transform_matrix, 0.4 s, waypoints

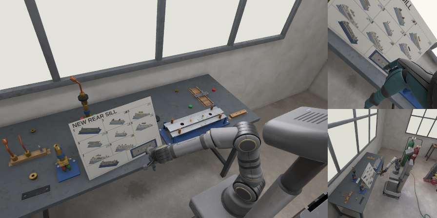R 397 287 84, 0 0 -100, 100 -8 0, 61, tips 12 -10 103, 13 89 104, 5 37 62. Base. Camera -114 554 960, 63 -39 -67, -48 -88 7
matrix: 0.077 0.997 0.000 0.397 0.997 -0.077 -0.001 0.287 0.000 0.000 -1.000 0.084; gripper: 0.061; thumb: 0.012 -0.010 0.103; index: 0.013 0.089 0.104; middle: 0.005 0.037 0.062
base: 0.000 0.000 0.000

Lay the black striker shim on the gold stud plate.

matrix: 0.077 0.997 0.000 0.397 0.997 -0.077 -0.001 0.287 -0.001 0.001 -1.000 0.084; thumb: 0.012 -0.010 0.104; middle: 0.005 0.037 0.063
base: 0.017 0.122 0.000
